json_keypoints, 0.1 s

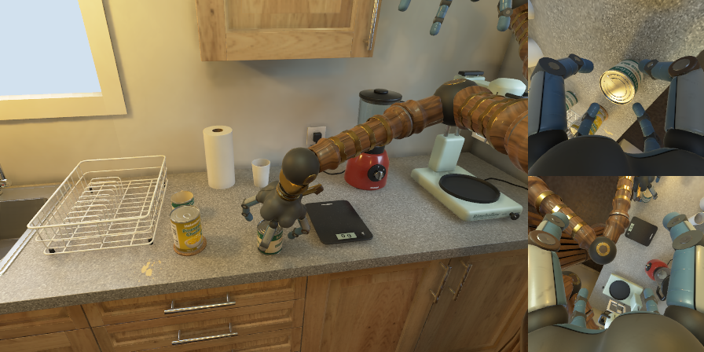R 343 -208 627, 3 38 -92, 40 -85 -34, 195, tips 0 -110 179, 109 0 179, 0 109 179, -109 0 179. L 625 108 87, 41 -20 -89, -88 -36 -32, 110, tips 0 65 178, 65 0 178, 0 -65 178, -65 0 178. Camera 230 686 639, 51 -71 -48, -81 -59 0
{"right": {"points": [339.1, -253.8, 737.9, 299.6, -116.2, 663.6, 385.6, -299.7, 590.5], "thumb": [0.0, -109.6, 178.9], "index": [109.4, 0.0, 179.0], "middle": [0.0, 109.4, 179.0], "ring": [-109.5, 0.0, 179.0]}, "left": {"points": [576.2, 131.9, 194.0, 568.3, 84.1, 66.3, 682.2, 131.2, 108.0], "thumb": [0.0, 65.0, 178.4], "index": [64.8, -0.3, 178.4], "middle": [-0.2, -64.7, 178.2], "ring": [-65.0, -0.1, 178.5]}}

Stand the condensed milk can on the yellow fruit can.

{"right": {"ring": [-109.4, 0.0, 179.0]}, "left": {"points": [576.3, 131.7, 190.9, 568.6, 84.1, 63.3, 682.0, 130.9, 104.7], "thumb": [0.0, 64.1, 178.4], "index": [64.0, -0.3, 178.4], "middle": [0.0, -64.5, 178.2], "ring": [-64.2, -0.1, 178.5]}}
